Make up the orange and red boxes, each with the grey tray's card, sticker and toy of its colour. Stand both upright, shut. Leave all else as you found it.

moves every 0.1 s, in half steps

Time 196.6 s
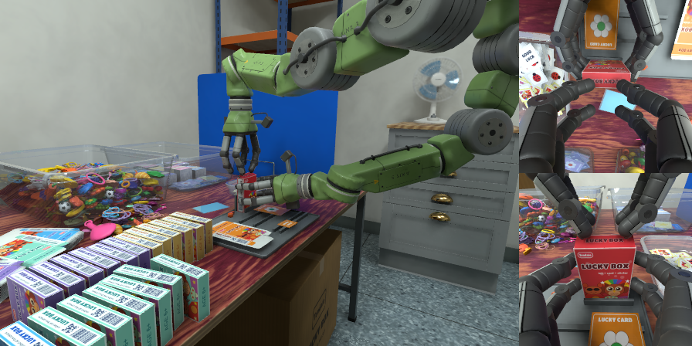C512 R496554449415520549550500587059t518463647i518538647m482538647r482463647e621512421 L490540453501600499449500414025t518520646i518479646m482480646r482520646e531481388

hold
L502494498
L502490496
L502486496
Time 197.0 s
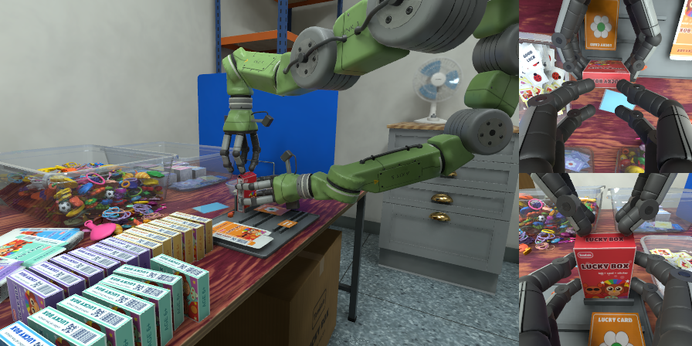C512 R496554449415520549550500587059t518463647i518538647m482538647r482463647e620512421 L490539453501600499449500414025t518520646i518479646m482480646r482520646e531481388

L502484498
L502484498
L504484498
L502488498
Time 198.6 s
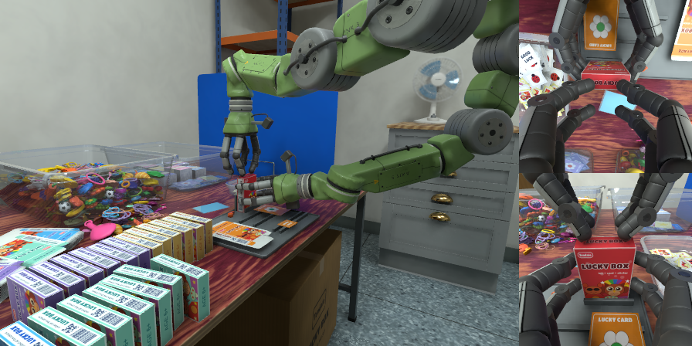C512 R496554449415520549550500587059t518463647i518538647m482538647r482463647e620512421 L490541453501600499449500414025t518520646i518479646m482480646r482520646e531481388

L500502500
hold
L500500498
hold
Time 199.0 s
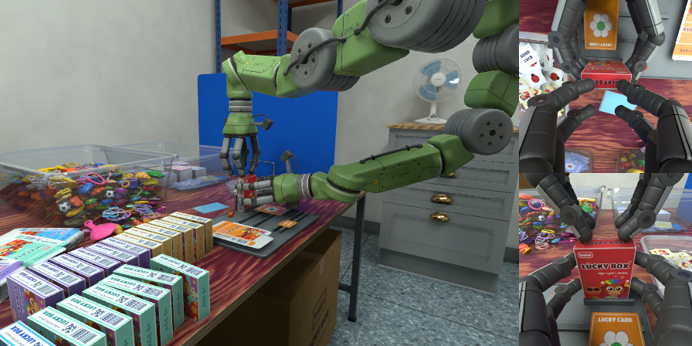C512 R496554449415520549550500587059t518463647i518538647m482538647r482463647e621512421 L490541453501600499449500414025t518520646i518479646m482480646r482520646e531481388

hold
L502498498
hold
Rt500502500i500497500m500497500r500503500
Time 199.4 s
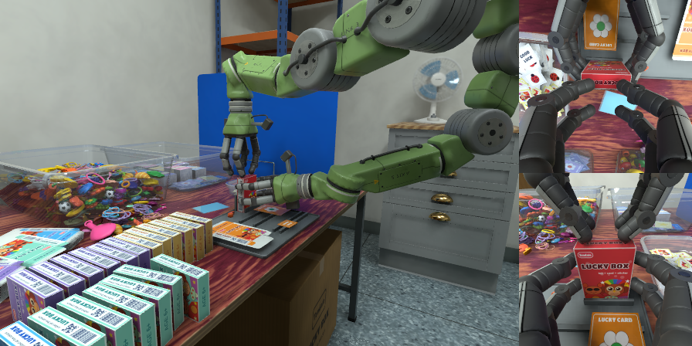C512 R496554449415520549550500587059t518463647i518538647m482538647r482463647e620512421 L490541453501600499449500414025t518520646i518479646m482480646r482520646e531481388

Rt500501500i500499500m500499500r500501500
Rt500499500i500501500m500501500r500499500
Rt500499500i500501500m500501500r500498500
Rt500498500i500502500m500502500r500498500
Rt500497500i500503500m500503500r500497500
Ri500502500m500502500r500498500
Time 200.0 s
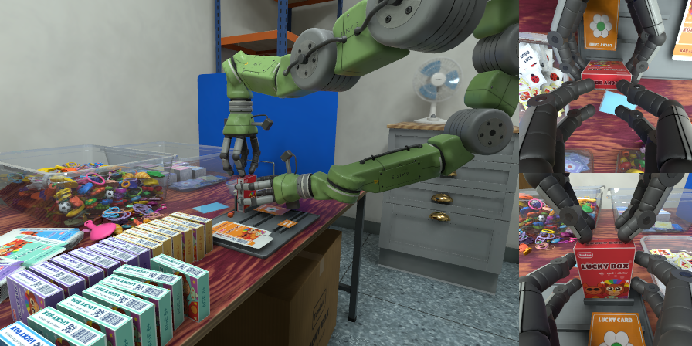C512 R496554449415520549550500587065t518459647i518541647m482541647r482460647e620512421 L490541453501600499449500414025t518520646i518479646m482480646r482520646e531481388

hold
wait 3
R500498498500496500500
R500500498500494500500
R500500500500494500500
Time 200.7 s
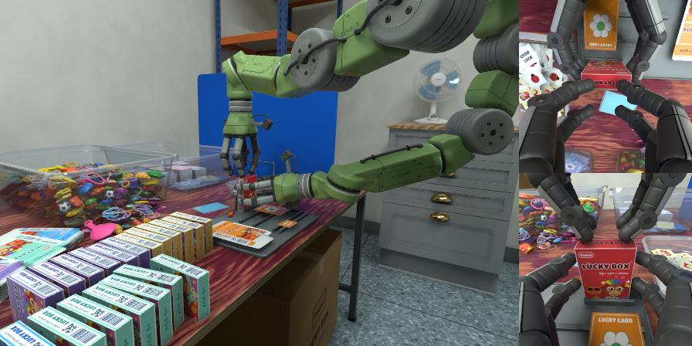C512 R496554449414520547548500588066t518459647i518541647m482541647r482459647e621512420 L490541453501600499449500414025t518520646i518479646m482480646r482520646e531481388

hold
hold
hold
Rt500505500i500495500m500495500r500505500
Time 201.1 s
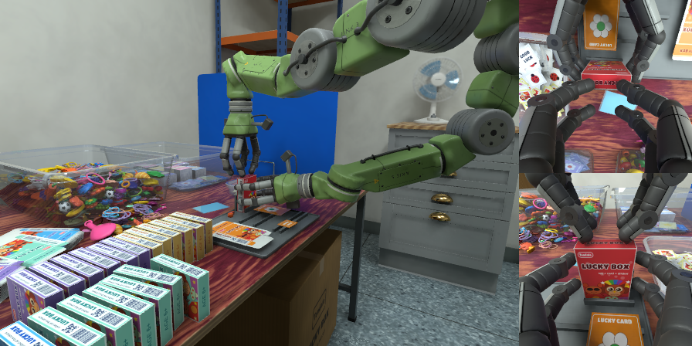C512 R496554449413520546547500588066t518459647i518541647m482541647r482459647e621512420 L490541453501600499449500414025t518520646i518479646m482480646r482520646e531481388

hold
Rt500505500i500495500m500495500r500505500
Rt500501500i500498500m500498500r500502500 L500500498
Rt500504499i500494499m500494499r500506499
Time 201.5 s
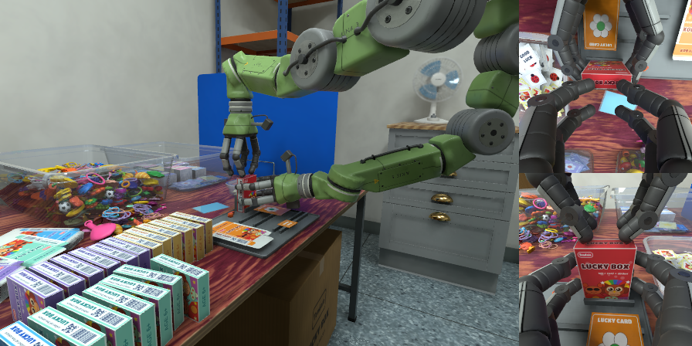C512 R496554449413520546547500588060t518462647i518538647m482538647r482462647e621512420 L490541453501600499449500414025t518520646i518479646m482480646r482520646e531481388

hold
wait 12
L502496498
hold
L502494498
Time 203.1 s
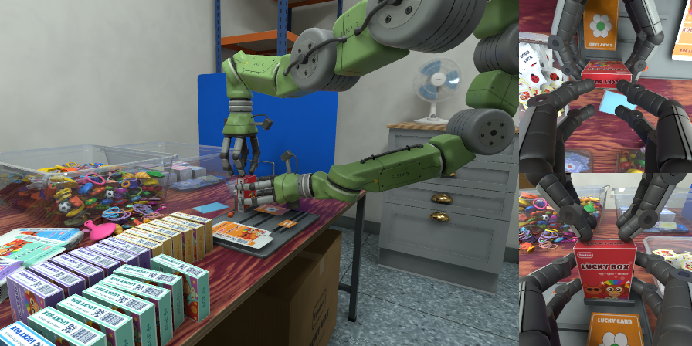C512 R496554449413520546547500588059t518463647i518537646m482537646r482463647e621512420 L490541453501600499449500414025t518520646i518479646m482480646r482520646e531481388

hold
L502494498
L502494498
L500494500
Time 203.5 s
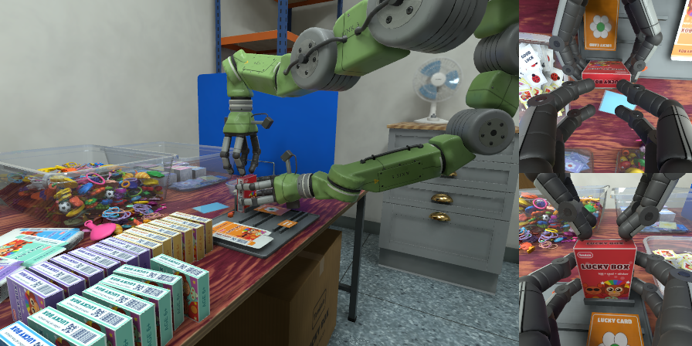C512 R496554449413520546547500588059t518463647i518537646m482537646r482463647e621512420 L490540453501600499449500414025t518520646i518479646m482480646r482520646e531481388

hold
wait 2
Rt500502500i500497500m500497500r500503500
Rt500501500i500499500m500500501r500500501
Rt500499500i500501500m500501500r500499500
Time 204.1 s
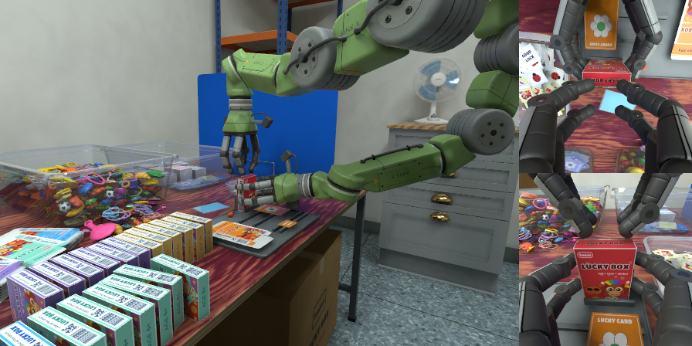C512 R496554449413520546547500588059t518463647i518538647m482538647r482462647e621512420 L490540453501600499449500414025t518520646i518479646m482480646r482520646e531481388

Rt500498500i500502500m500502500r500498500
Rt500497500i500503500m500502500r500498500
Rm500502500r500498500
L502498498
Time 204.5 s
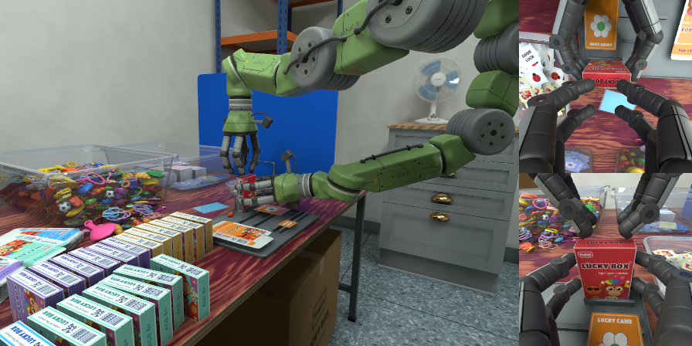C512 R496554449413520546547500588064t518460647i518540647m482540647r482460647e621512420 L490540453501600499449500414025t518520646i518479646m482480646r482520646e531481388

hold
hold
hold
hold
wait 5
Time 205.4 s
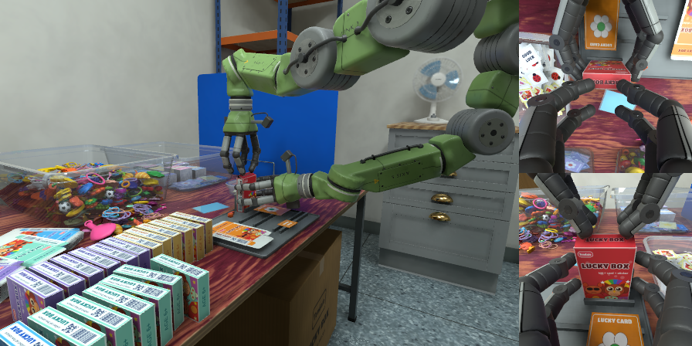C512 R496554449413520546547500588065t518459647i518541647m482541647r482460647e621512420 L490540453501600499449500414025t518520646i518479646m482480646r482520646e531481388

R500498500t500505500i500495500m500495500r500505500 L500496498t500507500i500494500m500493500r500506500
R498498500500504500500 L500492498t500512500i500488500m500488500r500512500
Rt500505500i500495500m500495500r500505500 L500488498t500517500i500483500m500483500r500517500
R500498498500504500500t500501500i500498500m500498500r500502500 L500488496t500515500i500484500m500484500r500516500
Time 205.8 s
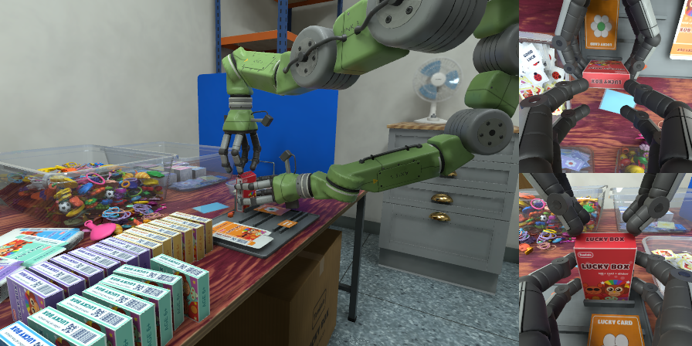C512 R495554450414520547548500588060t518463647i518538647m482538647r482462647e620512420 L490539453501600500449500414046t518531646i518470646m482470647r482530646e531480388

Rt500503499i500494499m500494499r500505499 L500490498
L500490500
L498492500m500498500
Ri500496500r500505499 L498494500
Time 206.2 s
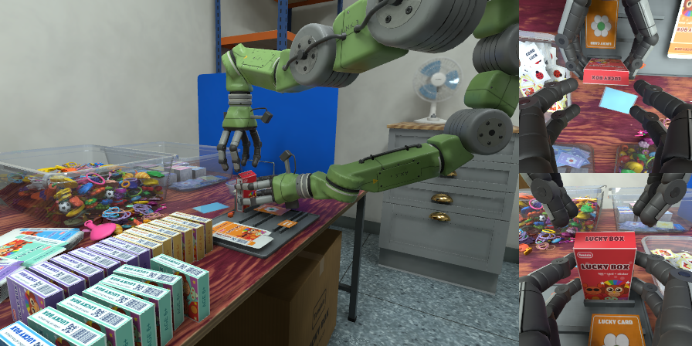C512 R496554450415520548549500587059t518463646i518537646m482537647r482463647e620512420 L490537453501600499449500414065t518541646i518459646m482459647r482540646e530479388

Rt500504500m500496499
hold
hold
hold
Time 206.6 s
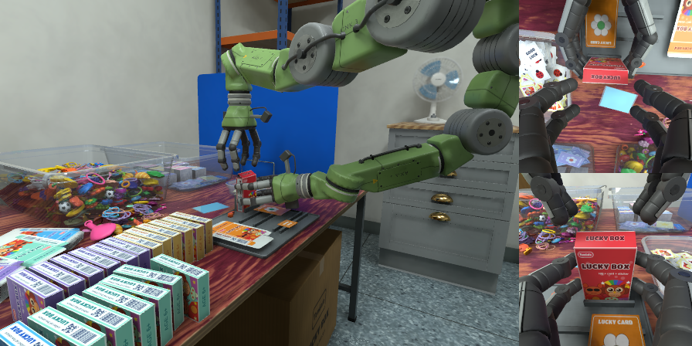C512 R496554450415520548549500587059t518463647i518538647m482538646r482463646e620512420 L490537453501600499449500414066t518541646i518459646m482459647r482541646e530479388

hold
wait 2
L498506502498504498500
L496512504498506496500
L496516504
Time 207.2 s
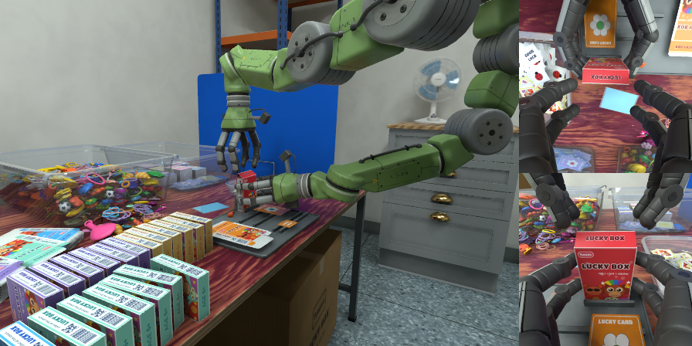C512 R496554450415520548549500587059t518463647i518538647m482538646r482463646e620512420 L489538454502600498447500415066t518541646i518459646m482459647r482541646e529478390

L498516500
L500514498
L500510498500500500500
hold
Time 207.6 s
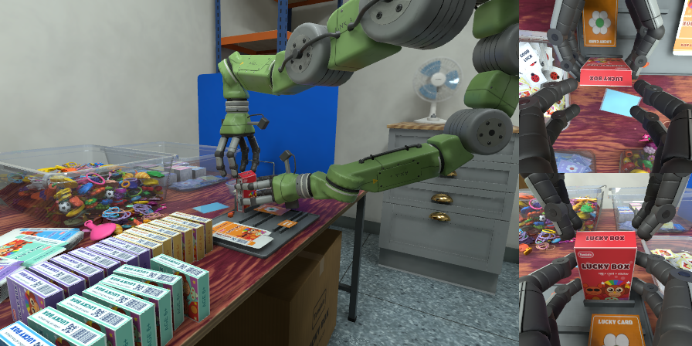C512 R496554450415520548549500587059t518463647i518538647m482538646r482463646e620512420 L489541454503600498446500416066t518541646i518459646m482459647r482541646e528479390

L502502498
hold
hold
hold
L500498500t500495500i500505500m500505500r500495500
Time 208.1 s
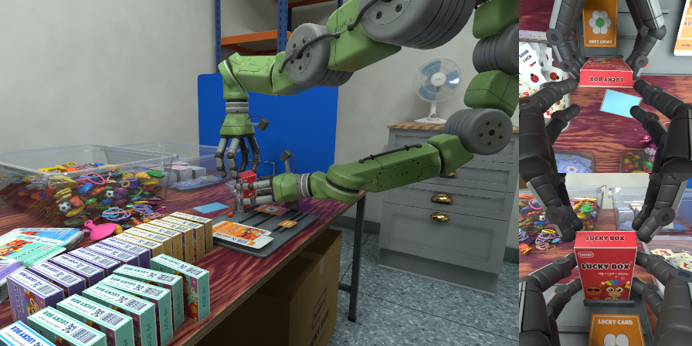C512 R496554450415520548549500587059t518463647i518538647m482538646r482463646e620512420 L489542454503600498447500416066t518541646i518459646m482459647r482541646e529479390

hold
Lt500495500m500505500r500495500
L500498498t500498500
Lt500499500
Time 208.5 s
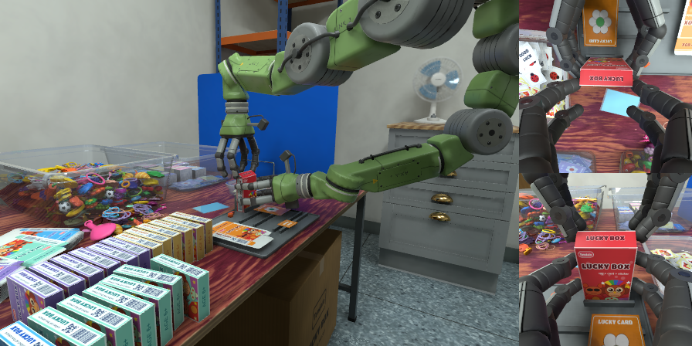C512 R496554450415520548549500587059t518463647i518538647m482538646r482463646e620512420 L489542454503600498447500416058t518537646i518463646m482464647r482536646e528479390

Ri500494499m500494500 Lt500498500i500503500m500502500r500498500
hold
Lt500497500r500498500
hold
Lm500501500
Li500503500
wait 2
L500498498502500504500
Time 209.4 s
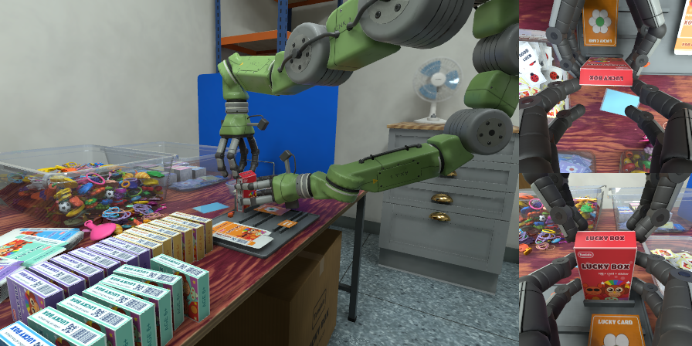C512 R496554450415520548549500587059t518463647i518538646m482538647r482463646e620512420 L489542454503600498447500416057t518537647i518464646m482466647r482534646e528479390

L500498498506500508500
L502496496508500510500
L502496496506500510500
L502496498504500508500
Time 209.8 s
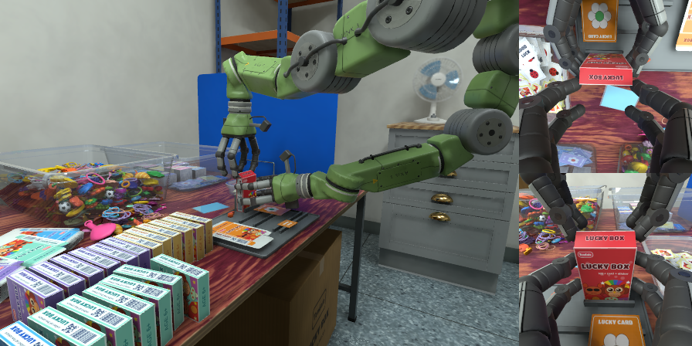C512 R495554450415520548549500587059t518463647i518537646m482537647r482463646e620512420 L488541454496600502447500415057t518536647i518463646m482466647r482534646e531482387

L502496500504500506500
hold
hold
hold
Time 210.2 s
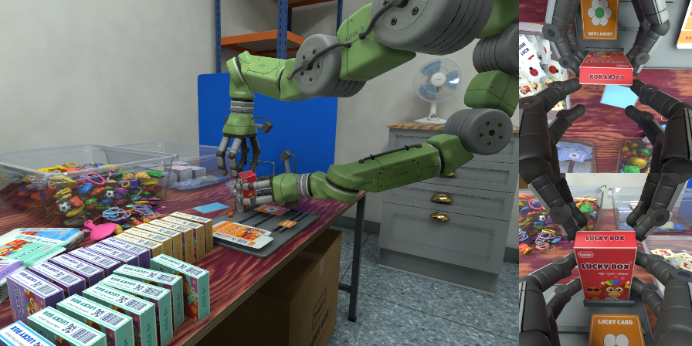C512 R496554450415520548549500587059t518463647i518538646m482537647r482463646e620512420 L488541454494600504447500415057t518536647i518464646m482466647r482534646e532484386

Rt500502500i500496500m500496500r500503500
Rt500501500i500499500m500499500r500501500
Rt500499500i500501500m500501500r500499500
Rt500499500i500501500m500501500r500499500
Rt500498500i500502500m500502500r500498500
Rt500497500i500502500m500503500r500497500
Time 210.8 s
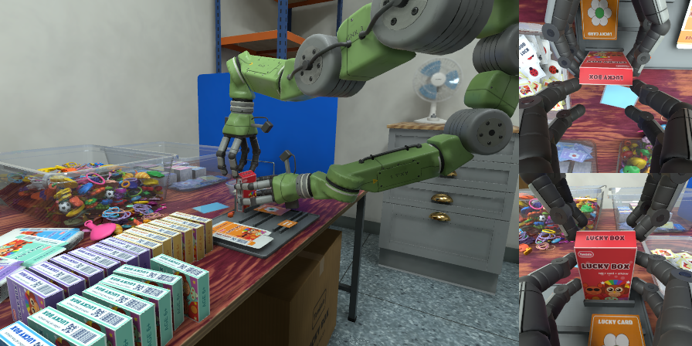C512 R496554450415520548549500587062t518462647i518539647m482539647r482461647e620512420 L488541454494600504447500415057t518536647i518464646m482466647r482534646e532484386

Ri500502500
Ri500501500m500501500
hold
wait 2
R500498498502504500500
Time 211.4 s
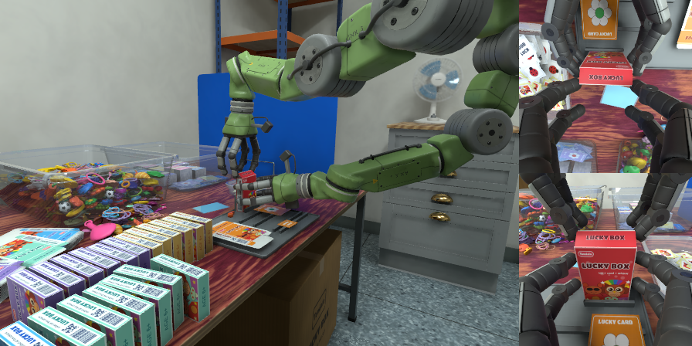C512 R496554450415520548549500587066t518459647i518541647m482541647r482459647e620512420 L488541454494600504447500415057t518536647i518464646m482466647r482534646e532484386

R500498498502508500500
R500500498500508500500
R500498496500506500500
R500498498500504500500
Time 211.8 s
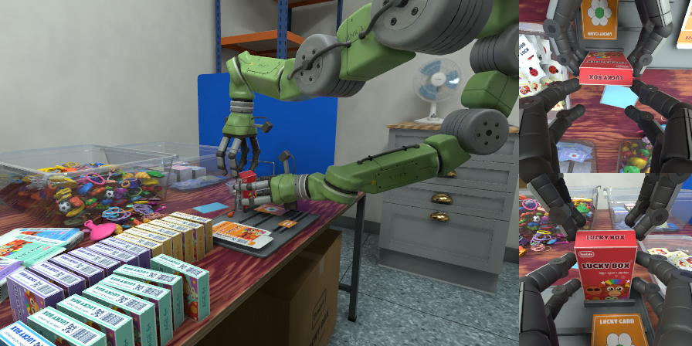C512 R495554450417520553554500584066t518459647i518541647m482541647r482459647e618512421 L488541454494600504447500415057t518536647i518464646m482466647r482534646e532484386

hold
hold
hold
R502498498500502500500t500505500i500495500m500495500r500505500
hold
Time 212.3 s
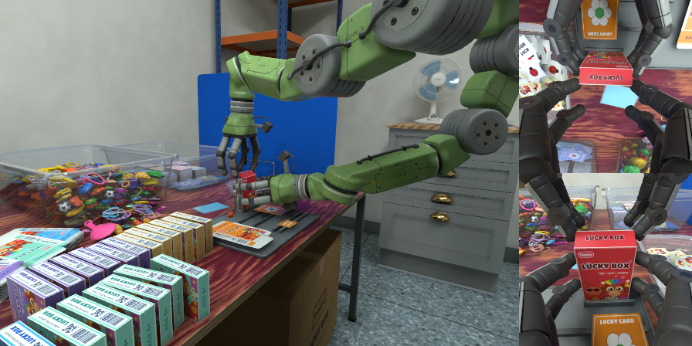C512 R496554450418520554555500584062t518461647i518539647m482539647r482461647e618512421 L488541454494600504447500415057t518536647i518464646m482466647r482534646e532484386

R500498498500502502500t500505500i500495500m500495500r500505500
Rt500501500i500498500m500498500r500502500
Rt500503499i500494499m500495499r500505499
hold
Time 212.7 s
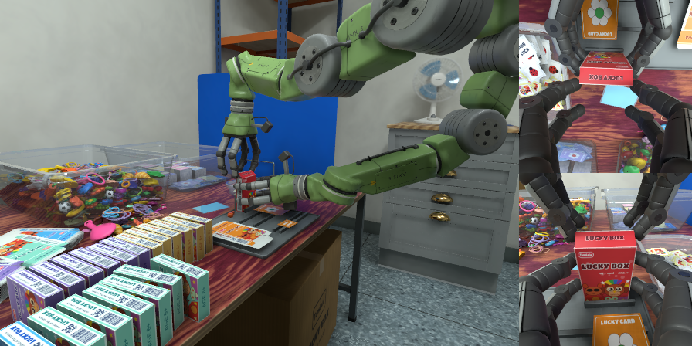C512 R495554450418520554555501583059t518463647i518538646m482538647r482463646e618512421 L488541454494600504447500415057t518536647i518464646m482466647r482534646e532484386

hold
Rt500503500i500495500
hold
hold
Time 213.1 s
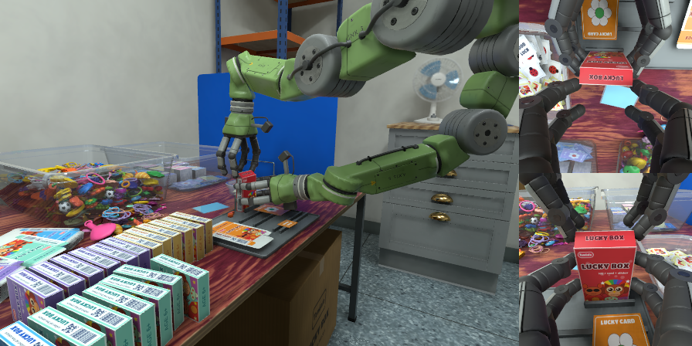C512 R495554450418520554555501583059t518463647i518537647m482537646r482463646e618512421 L488541454494600504447500415057t518536647i518464646m482466647r482534646e532484386

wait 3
Lt500499500i500502500
Lt500501500i500501500
Li500499500m500499500r500501500
Lt500502500i500498500m500498500r500502500
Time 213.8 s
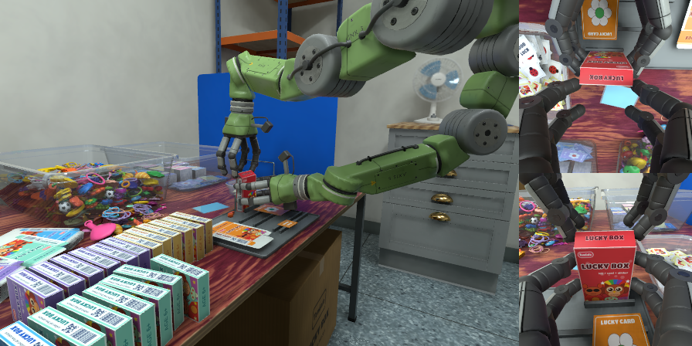C512 R495554450418520554555501583059t518463647i518537647m482537646r482463646e618512421 L488541454494600504447500415058t518537647i518463647m482466647r482534646e532484386

Lt500502500i500497500m500497500r500503500
Lt500503500i500496500m500496500r500504500
Lt500503500i500497500m500494500r500506500
hold
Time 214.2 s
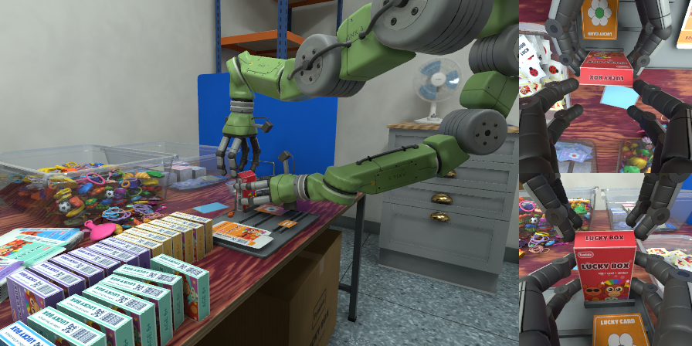C512 R495554450418520554555501583059t518463647i518537647m482537646r482463646e618512421 L488541454494600504447500415064t518540647i518460647m482462647r482538646e532484386

hold
hold
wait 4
L500496498
L500494498
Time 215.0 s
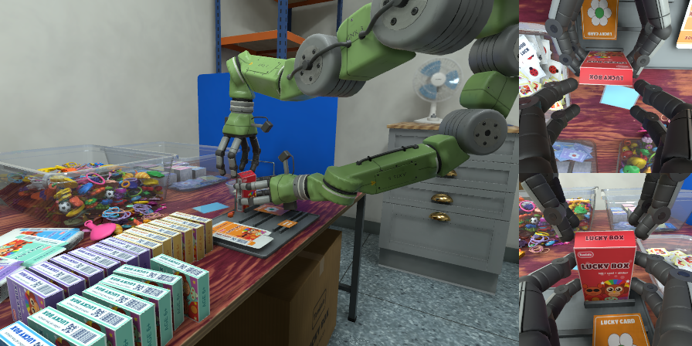C512 R495554450418520554555501583059t518463647i518537647m482537646r482463646e618512421 L488541454494600504447500415066t518541647i518459647m482459647r482541646e532484386

L500488498498500498500
L502482500494502494500
L504480500492502490500
L508484496490500488500
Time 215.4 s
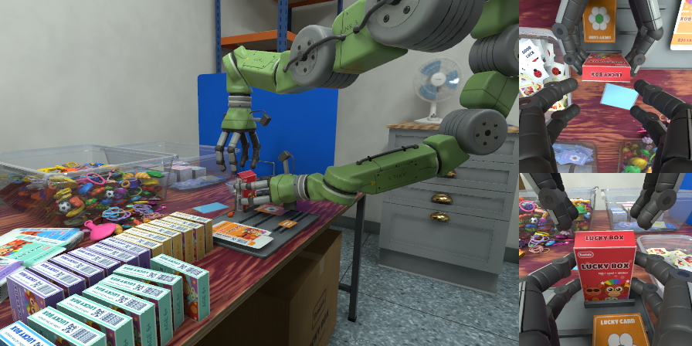C512 R495554450418520554555501583059t518463647i518537647m482537646r482463646e618512421 L489538454499600499446499416066t518541647i518459647m482459647r482541646e530480389

L508490494492500490500
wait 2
L502498498
hold
L502498498t500494500i500506500m500506500r500494500
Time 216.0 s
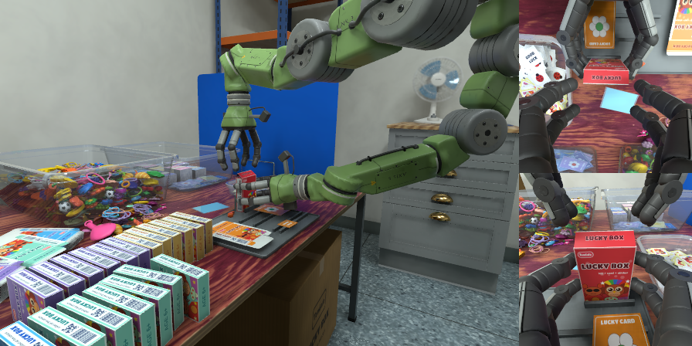C512 R495554450418520554555501583059t518463647i518537647m482537646r482463646e618512421 L490537454502600497446499416066t518541647i518459647m482459647r482541646e529477390

L504498496t500489500i500511500m500511500r500489500
Lt500488500i500512500m500512500r500488500
Lt500488500i500512500m500512500r500488500
L502498498
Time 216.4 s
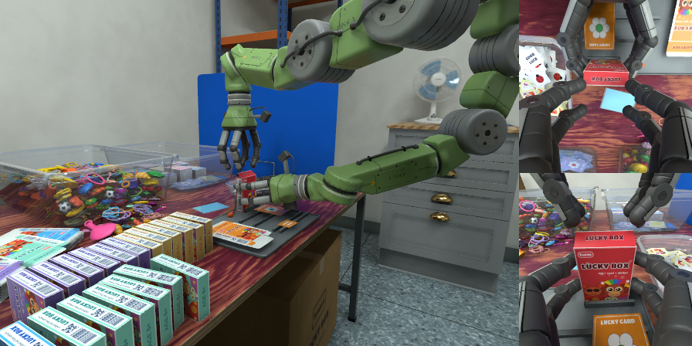C512 R495554450418520554555501583059t518463647i518537647m482537646r482463646e618512421 L490537454502600497446499416042t518529647i518471647m482471647r482529647e529477390

Lt500490498i500514497m500514497r500487497
Lt500498500i500502500m500502500r500499500
Lt500497499i500503499m500503499r500497499
Lt500486495i500518493m500519493r500481493
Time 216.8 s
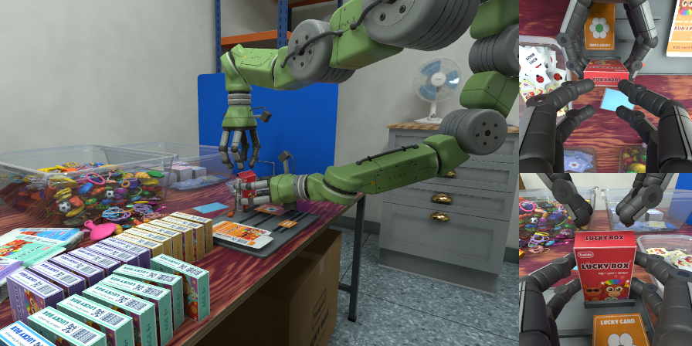C512 R495554450418520554555501583059t518463647i518537647m482537646r482463646e618512421 L490537453502600497446499416027t518522646i518478646m482478646r482522646e529478390

Lt500499501i500500501m500501501r500500501
L502500498t500495499i500507499m500507499r500493499
L502504498t500508503i500491504m500490504r500509504
L502506498i500494502
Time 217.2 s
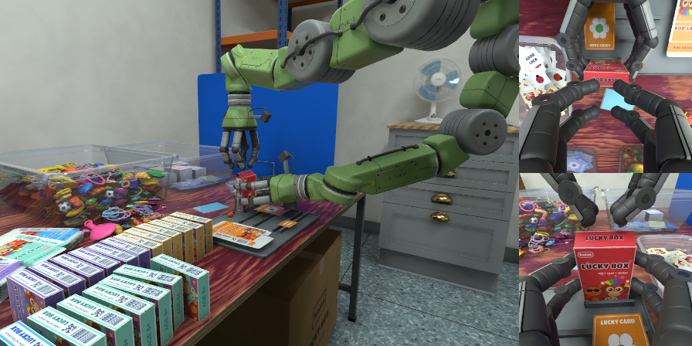C512 R495554450418520554555501583059t518463647i518537647m482537646r482463646e618512421 L490537453502600497446499416015t518516645i518485645m482486645r482515645e530478390

L502506498
hold
hold
hold
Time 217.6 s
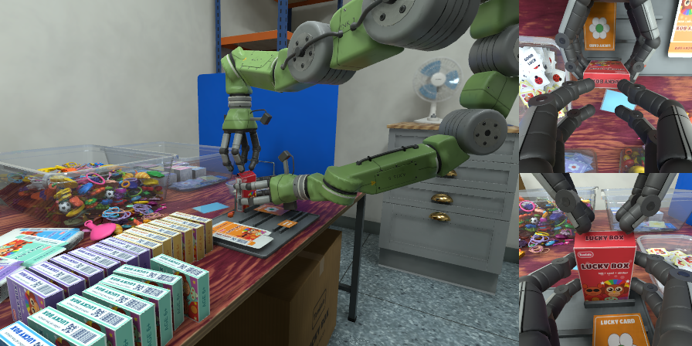C512 R495554450418520554555501583059t518463647i518537647m482537646r482463646e618512421 L490538453502600497446499416026t518521647i518479647m482479647r482520646e530478390

L502502496
L502506496
L500506496
L500504498
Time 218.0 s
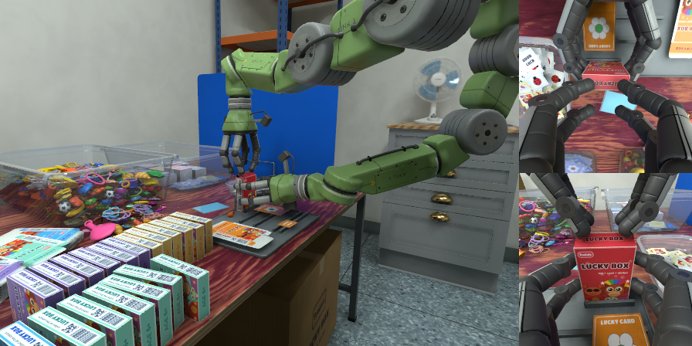C512 R495554450418520554555501583059t518462647i518537647m482537646r482463646e618512421 L490539453502600497446499416026t518521647i518479647m482479647r482520646e530479390

L500502498
L502502498
L500504498
hold
Lt500499500
hold
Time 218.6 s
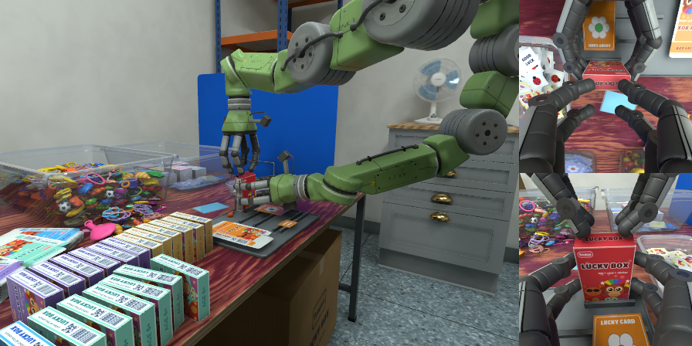C512 R495554450418520554555500583059t518462647i518537647m482537646r482463646e617512421 L490540453502600497446499416025t518521647i518480646m482479647r482520646e529479390

Li500498501
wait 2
L502502498
L502500498
L500496498
L500494498i500497501
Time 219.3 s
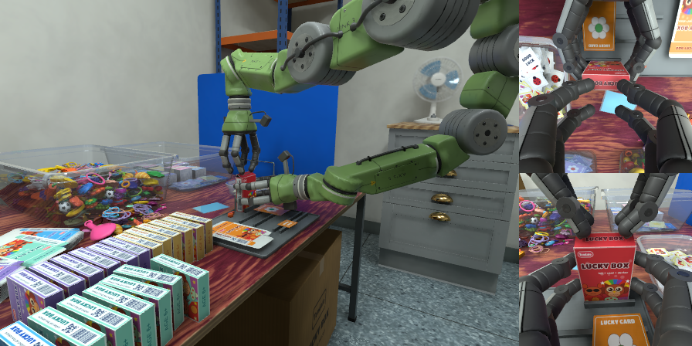C512 R495554450418520554555500583059t518462647i518537647m482537646r482463646e618512421 L490539453502600497446499416026t518521647i518479647m482479647r482520646e529478390

Li500498501
Li500500501
Li500501500
hold
